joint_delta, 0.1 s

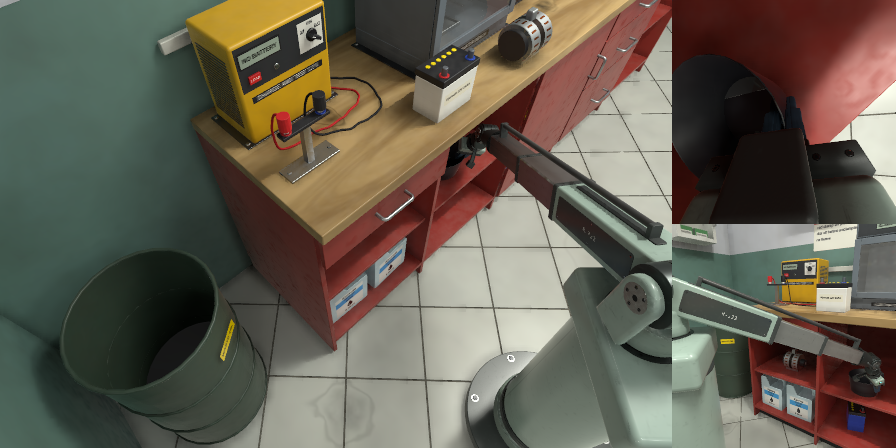R joints 81 66 188 192 14 -40 2, 226 -886 452, 22 -41 -88, -97 -2 -24, 9. Camera 590 361 1682, 8 -59 -80, -100 -5 -6

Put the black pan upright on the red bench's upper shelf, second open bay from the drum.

R500499500500500501500531
